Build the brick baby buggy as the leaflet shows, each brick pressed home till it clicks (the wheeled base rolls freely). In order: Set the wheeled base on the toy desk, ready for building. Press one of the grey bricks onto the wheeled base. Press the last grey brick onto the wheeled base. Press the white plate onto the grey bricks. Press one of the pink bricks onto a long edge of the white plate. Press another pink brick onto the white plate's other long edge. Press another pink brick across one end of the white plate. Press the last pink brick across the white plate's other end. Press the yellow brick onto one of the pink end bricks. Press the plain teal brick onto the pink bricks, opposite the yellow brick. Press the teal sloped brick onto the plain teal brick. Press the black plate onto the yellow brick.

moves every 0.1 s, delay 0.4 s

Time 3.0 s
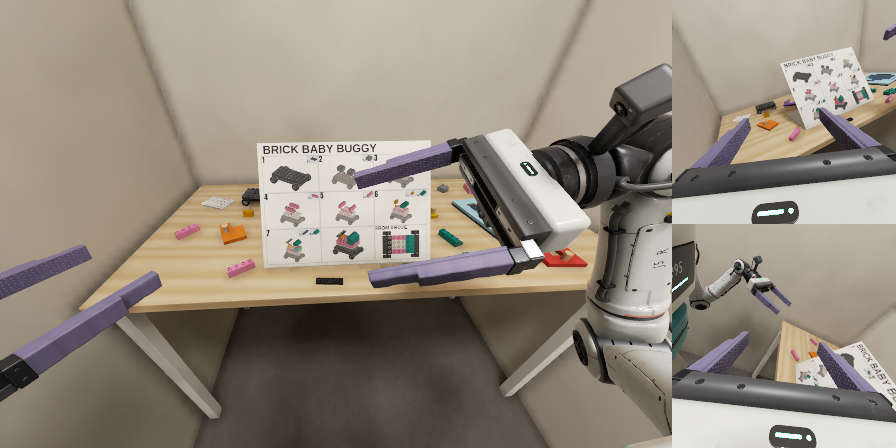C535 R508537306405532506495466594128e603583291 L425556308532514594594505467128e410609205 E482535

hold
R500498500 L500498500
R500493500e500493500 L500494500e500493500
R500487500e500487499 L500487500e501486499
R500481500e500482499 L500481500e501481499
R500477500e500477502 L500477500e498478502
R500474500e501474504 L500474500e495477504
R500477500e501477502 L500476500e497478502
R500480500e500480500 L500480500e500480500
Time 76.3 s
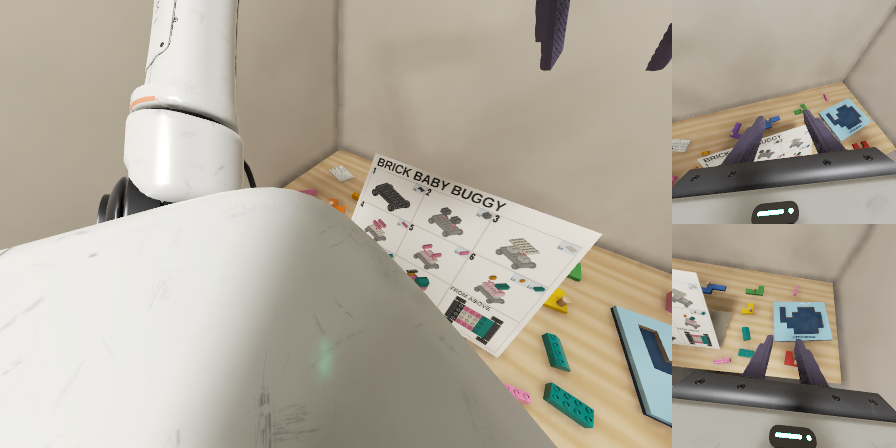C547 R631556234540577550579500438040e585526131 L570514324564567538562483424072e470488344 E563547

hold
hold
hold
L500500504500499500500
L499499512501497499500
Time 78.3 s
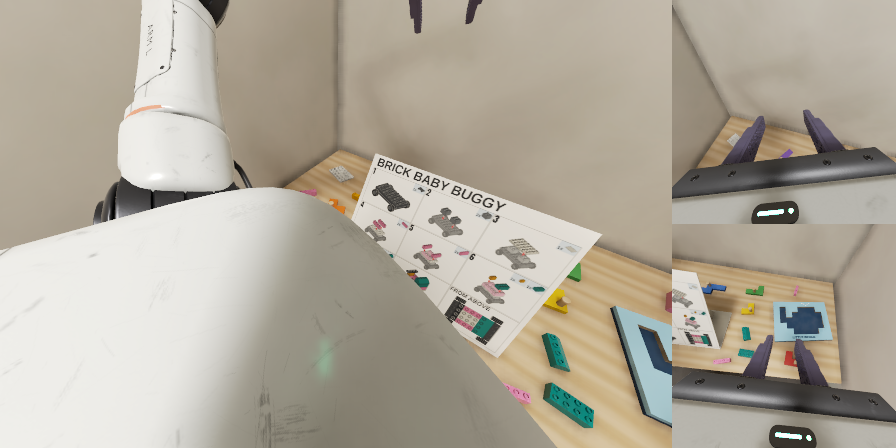C547 R631556234540577550579500438040e585526130 L546512391534555576594481472072e453499350 E563547

L486506514501495501500e495504500
L493503506e498502500
L498501502500499500500e499500500
hold
hold
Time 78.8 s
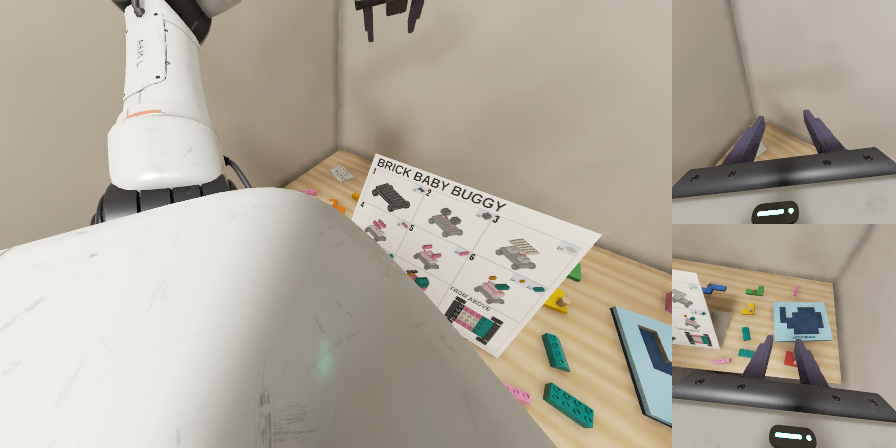C547 R631556234540577550579500438040e585526130 L529518411517554583598480493072e446504351 E563547

hold
L498500501
L493502506499498499500
L485504512498495498500
L477507519498493498500e492508500
L469512524497491497500e489511500
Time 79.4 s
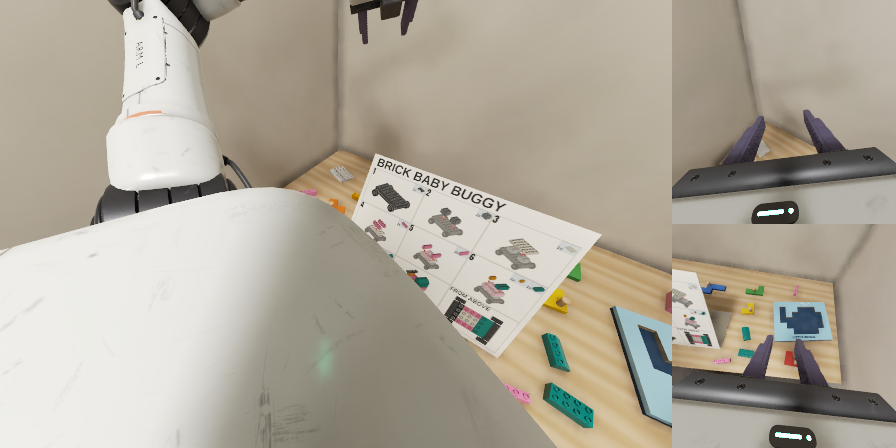C547 R631556234540577550579500438040e585526130 L527519413515554583598481495072e445505351 E563547

L463517528496489496500e487515501
L458524530495488496500e488519502
L455532531494487496500e489524503
L455539530493486497500e491526503
L457547527492486497500e494529504
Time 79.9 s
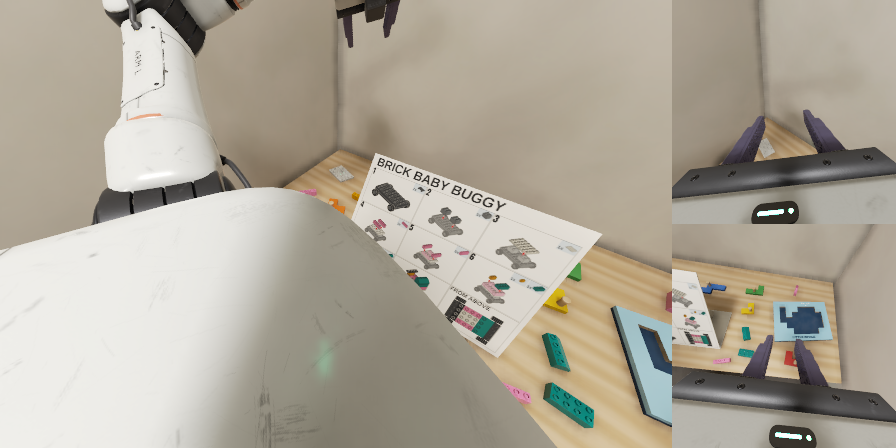C547 R631556234540577550579500438040e585526131 L517522421509556582597477505072e442509351 E563547

L461554523491487497500e498530505
L468559519490488498500e501531505
L477563514490489500500e507532506
L487564509491491502500e512532507
L497562505491494503500e517530507
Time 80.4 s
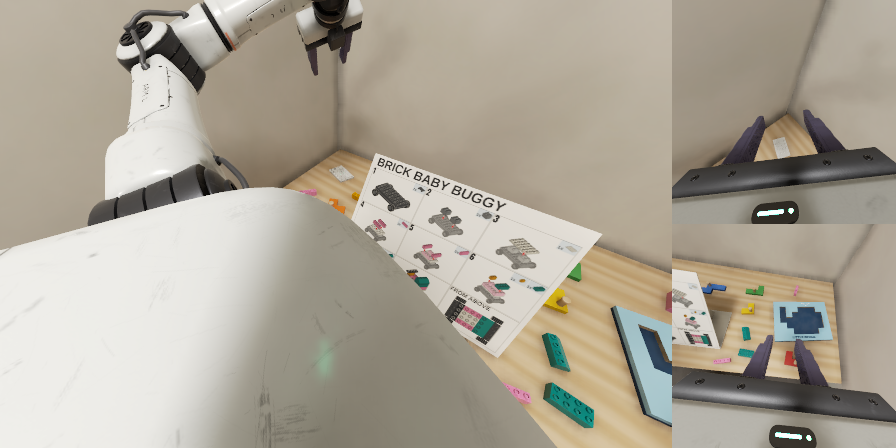C547 R631556234540577550579500438040e585526131 L493541438494566575591473532072e436523353 E563547

L507555503492496503500e523526507
L514547501494497504500e527522507
L519541499495499505500e528517506
L523532498497501505500e529514506
L526522499498501505500e528510503
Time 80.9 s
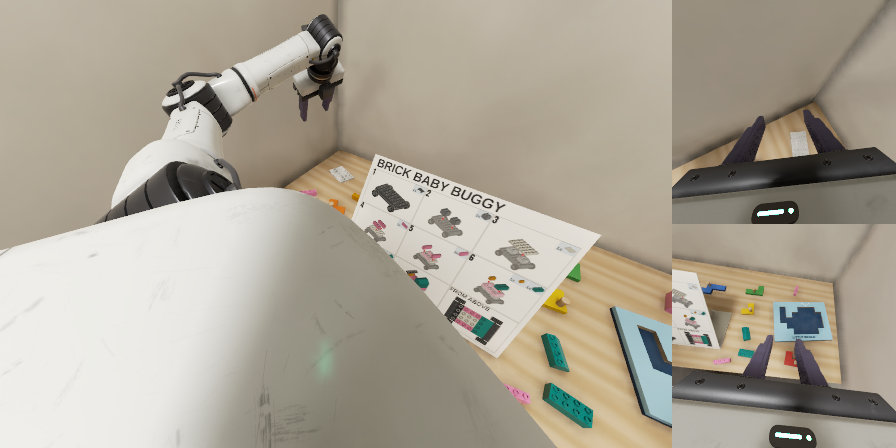C547 R631556234540577550579500438040e585526130 L483575445482579559583481552072e441540356 E563547

L526514500500502506500e529504504
L524507501501502506500e526502502
L521503501501502505500e523501501
L518499501502502504500e518499501
L515497501502502503500e514497501
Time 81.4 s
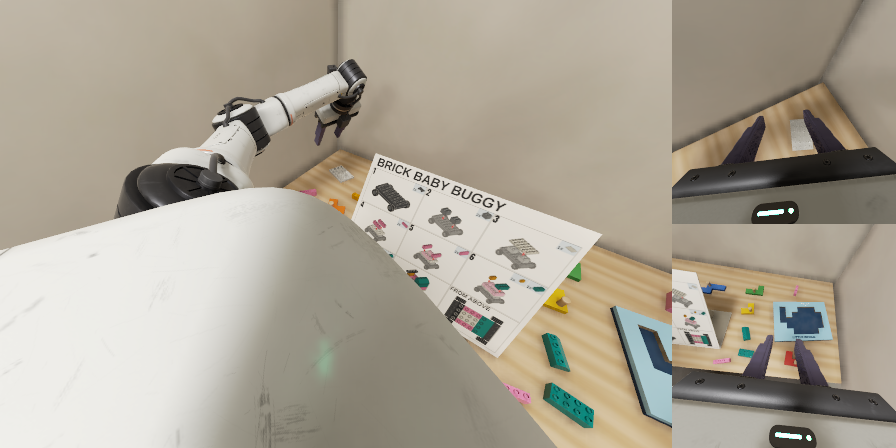C547 R631556234540577550579500438040e585526130 L494596445474582551584493554072e457549359 E563547

L511497501502501502500e511497501
L507498501501501502500
L503499501
hold
hold
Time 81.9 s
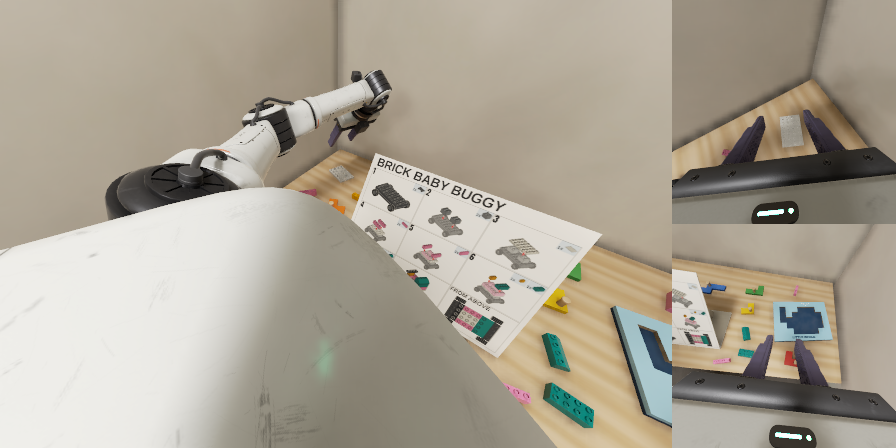C547 R631556234540577550579500438040e585526131 L505597445468578554586499551072e469549360 E563547

L500508499500500499505
L501517498
L502530498
L502541498
L501541500
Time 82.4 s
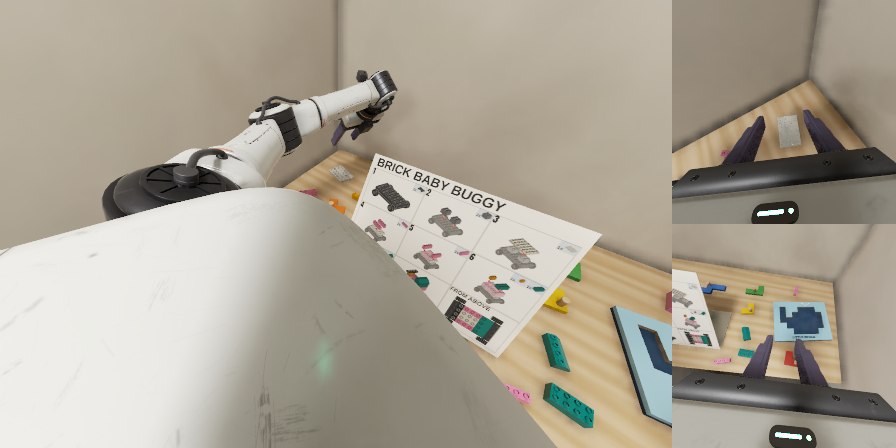C547 R631556234540577550579500438040e585526131 L507596446467577555586500550072e471549360 E563547

L500536501
L499527502
L499518503
L499509502
hold
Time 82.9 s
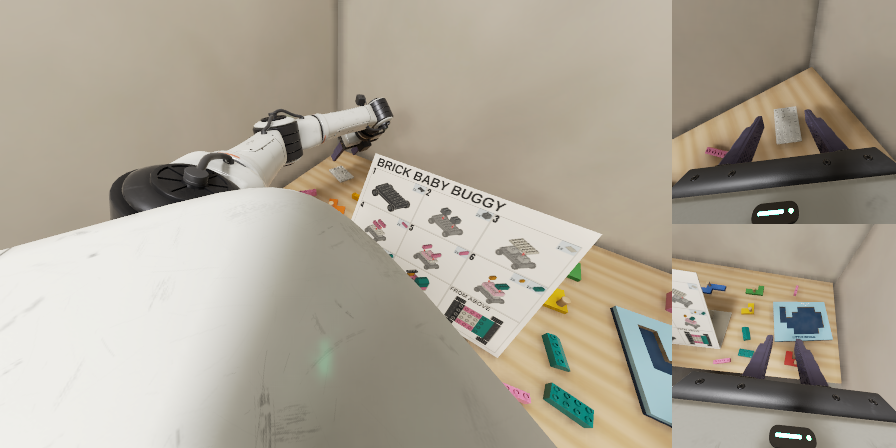C547 R631556234540577550579500438040e585526130 L507613445468577555586500551077e472555359 E563547

hold
hold
L498511504501500500500
L496522508
L496524508
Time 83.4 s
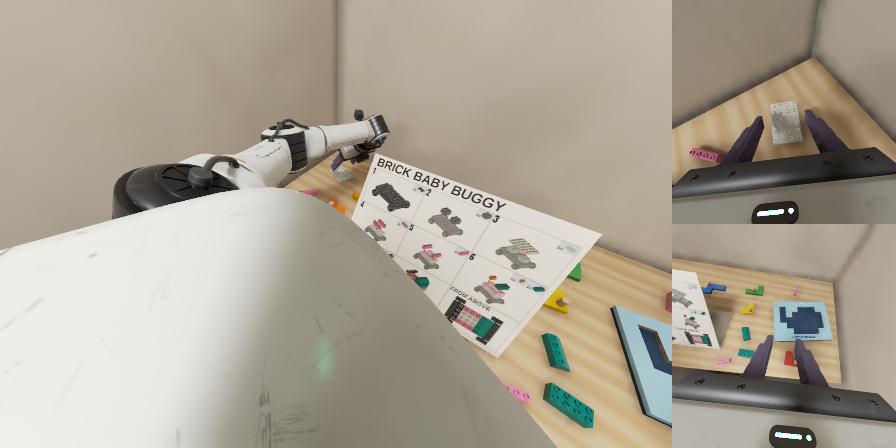C547 R631556234540577550579500438040e585526130 L507622446468577555586500550077e474558358 E563547

L496518506
L497512504
L499507503
hold
L500500500
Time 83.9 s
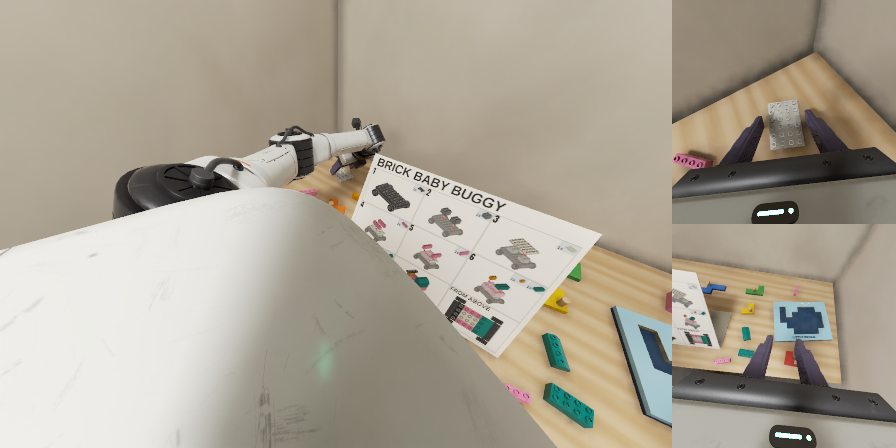C547 R631556234540577550579500438040e585526130 L505630449468576556586500550077e478560356 E563547

L500500500500500500460
L500500500500500500460
L500500500500500500460
hold
L500500500500500500460
L500500500500500500490
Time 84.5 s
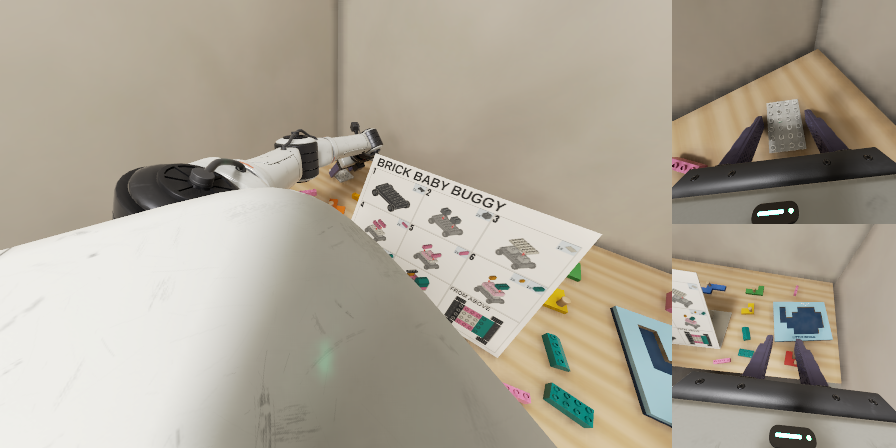C547 R631556234540577550579500438040e585526131 L505633450468576556586499550077e481562356 E563547

L500500500500500500490
L500500500500500500490
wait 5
L500489499499501500500
L500478499499503501500
L498467499498508501500
L496462497498513500500
L492465495498517500500
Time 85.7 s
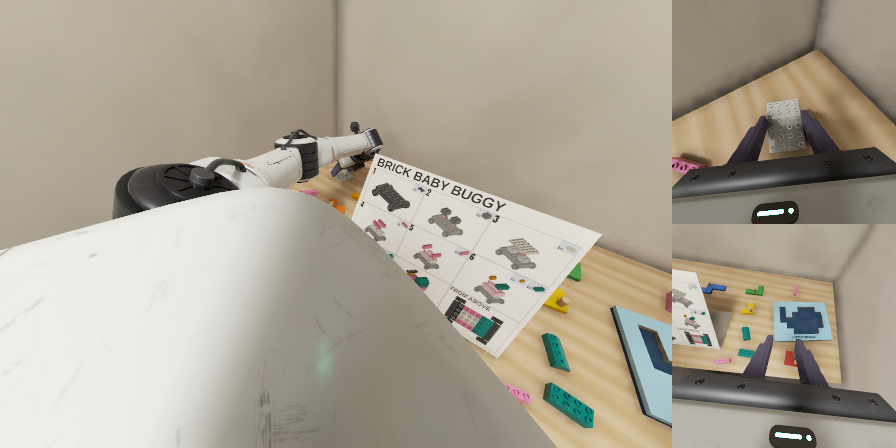C547 R631556234540577550579500438040e585526130 L505632450468576556586500550063e480562356 E563547

L490472492497518500500
L489478488497519500500
L489482486498519500500
L487486483498519499500
L485488480498519499500
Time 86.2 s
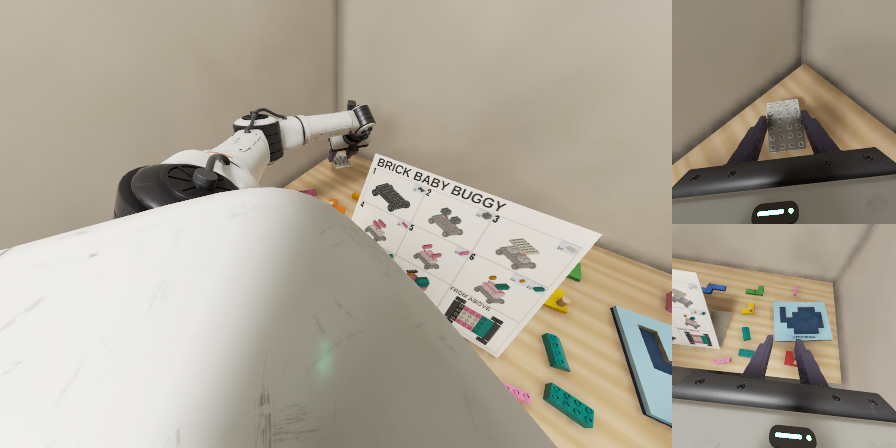C547 R631556234540577550579500438040e585526131 L502614448480578560595502530063e462553359 E563547

L483490478498519499500
L482493475498518499500
L481495472498518499500
L479496470498519499500e471464473
L477497467498519499500e474466471
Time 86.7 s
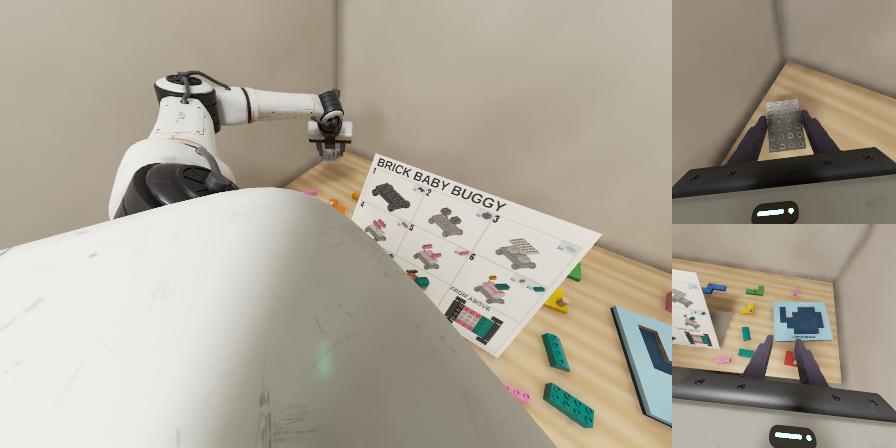C547 R631556234540577550579500438040e585526130 L495606439502579561600502494063e437537355 E563547

L476498464499519499500e476469469
L475500462499518499500e478474468
L474502461499518498500e478482467
L472504460499517499500e471496462
L471505458500517499500e463516456
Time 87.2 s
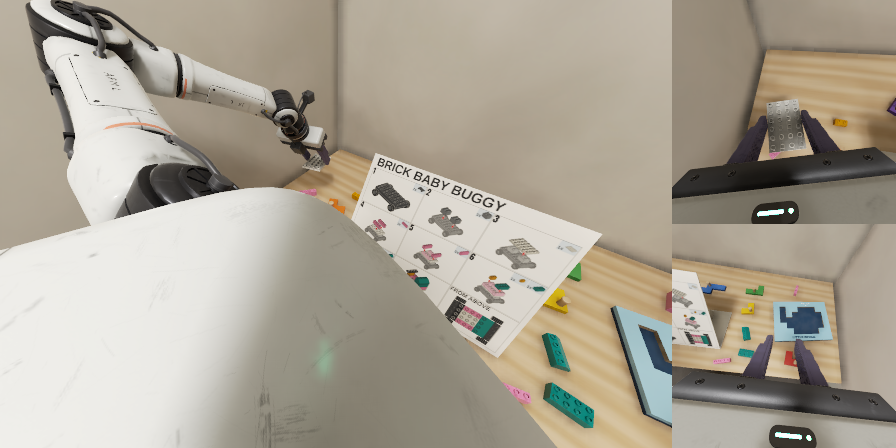C547 R631556234540577550579500438040e585526131 L484603422524581554591500459063e421516341 E563547

L473507456500517499500e461530451
L473510455500516499500e465537448
L475513457500515499500
L478515460501515499500e484525460
L481516468502513499500e495497477
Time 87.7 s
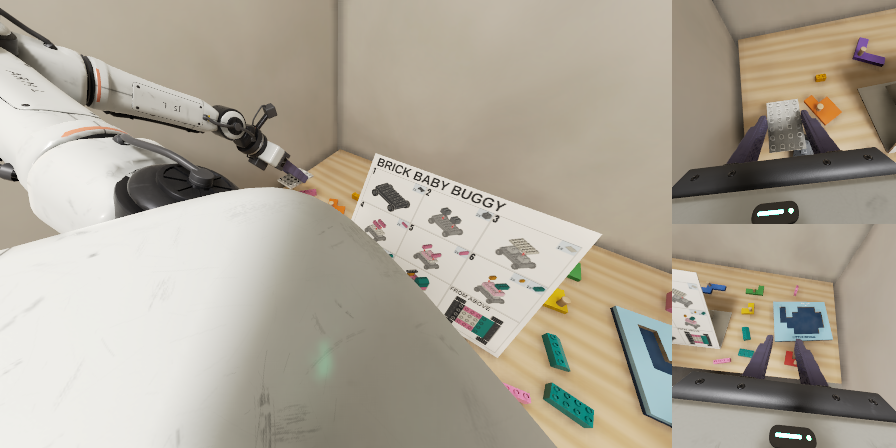C547 R631556234540577550579500438040e585526130 L468604399542580543573498432063e405510320 E563547

L485515476502510499500e503481495
L489514486502507500500e503488502
L495512494502504500500e500501501
L499508497501502500500e499504500
L500503499501501500500e499503499
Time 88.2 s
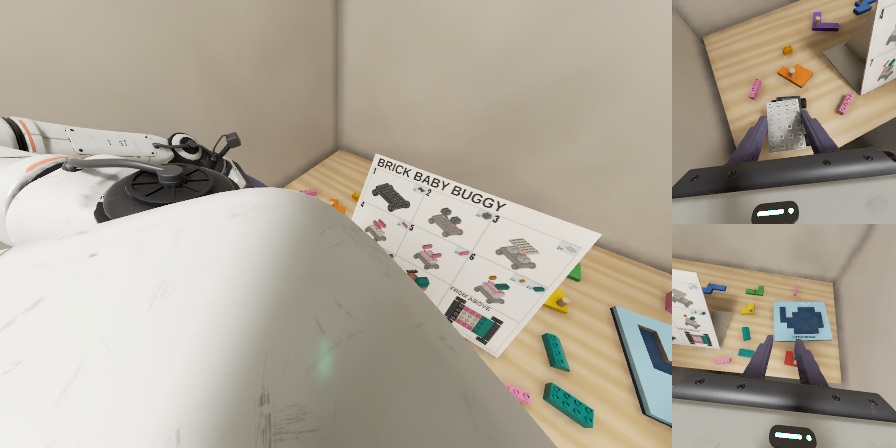C547 R631556234540577550579500438040e585526131 L456612378554577533554498416063e393522297 E563547

hold
hold
L510500506
L521501511
L524502512
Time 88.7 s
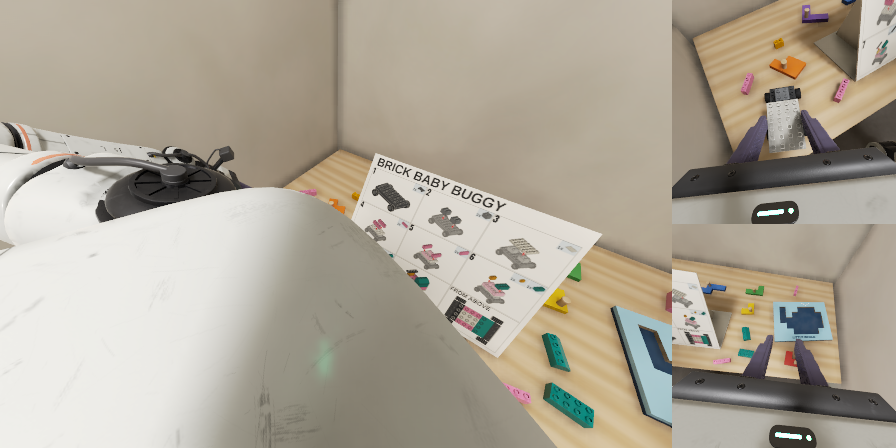C547 R631556234540577550579500438040e585526131 L454616375557576532549500413063e394521297 E563547

L520503511
L511503506
L503503502
L500502500
hold
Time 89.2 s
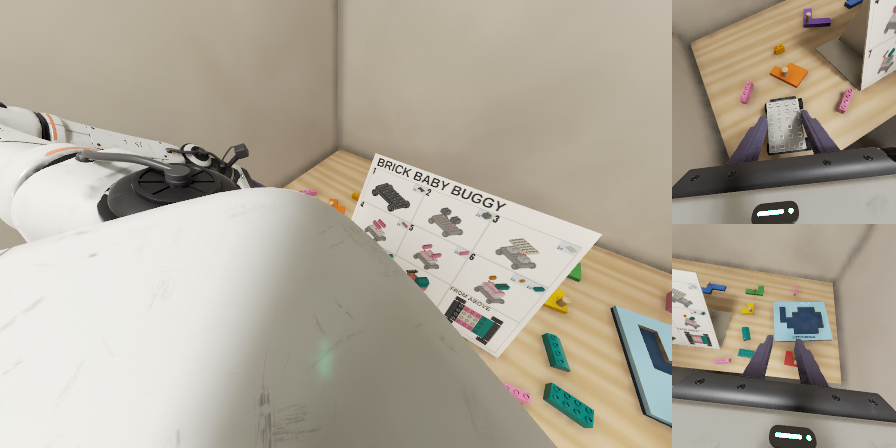C547 R631556234540577550579500438040e585526130 L462617380556576532549500413063e395520304 E563547

hold
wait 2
L500501500499500499500
L500502500499500498500
L500503500
L500503500
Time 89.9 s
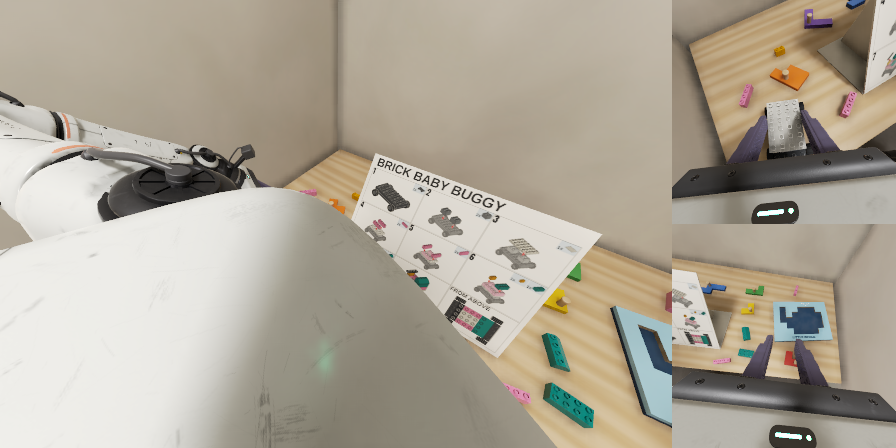C547 R631556234540577550579500438040e585526130 L464618381557576532549500413063e397520308 E563547

L501504500500500502500
L500506499500500503500
L500509499499501502500
L499512498498501502500
L499514498
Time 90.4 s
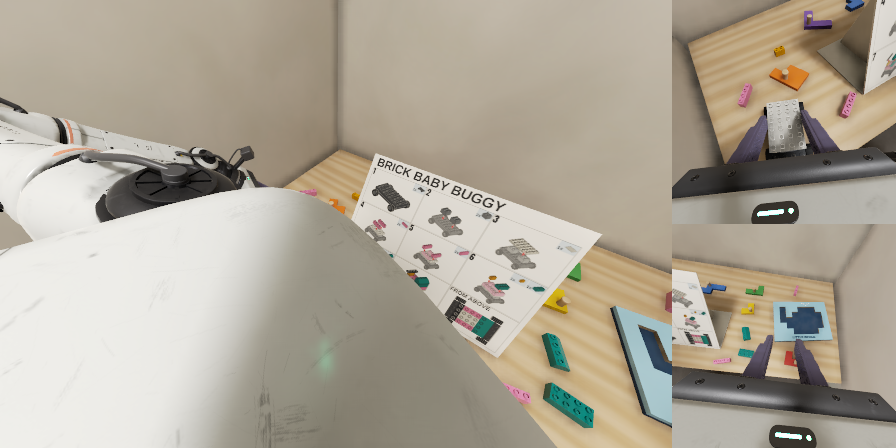C547 R631556234540577550579500438040e585526131 L464619381558575531549499413063e396522308 E563547

L499515498
L499513498497501502500
hold
L499507498499500501500
L499504498
